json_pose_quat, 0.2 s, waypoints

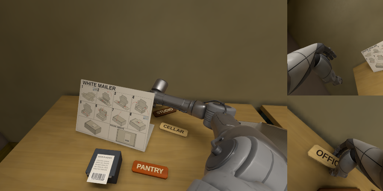R 654 -634 17, 0 0 -100, 79 -62 -1, 46, tips 13 19 134, 25 82 135, 7 82 135, -11 46 61. L 522 330 467, 52 -45 -73, -56 47 -69, 75, tips 11 -6 134, 25 -96 135, 7 -96 135, -11 -97 131. Base. Head -42 36. Camera 120 -59 653, 60 -54 -59, -67 -74 0
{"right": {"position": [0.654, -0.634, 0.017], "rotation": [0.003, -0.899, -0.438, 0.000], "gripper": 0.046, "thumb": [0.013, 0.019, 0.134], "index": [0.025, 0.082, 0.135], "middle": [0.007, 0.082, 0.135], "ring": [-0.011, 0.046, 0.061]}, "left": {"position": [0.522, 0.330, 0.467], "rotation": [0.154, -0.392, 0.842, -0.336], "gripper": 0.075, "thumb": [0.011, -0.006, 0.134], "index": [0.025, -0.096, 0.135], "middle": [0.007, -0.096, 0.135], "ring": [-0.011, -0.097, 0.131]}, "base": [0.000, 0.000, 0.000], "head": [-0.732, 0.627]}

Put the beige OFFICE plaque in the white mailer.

{"right": {"position": [0.645, -0.642, 0.048], "rotation": [0.003, -0.899, -0.438, 0.001], "gripper": 0.031, "thumb": [0.015, 0.043, 0.129], "index": [0.024, 0.069, 0.133], "middle": [0.007, 0.071, 0.132]}, "left": {"position": [0.522, 0.329, 0.467], "index": [0.025, -0.097, 0.135], "middle": [0.007, -0.097, 0.135]}}
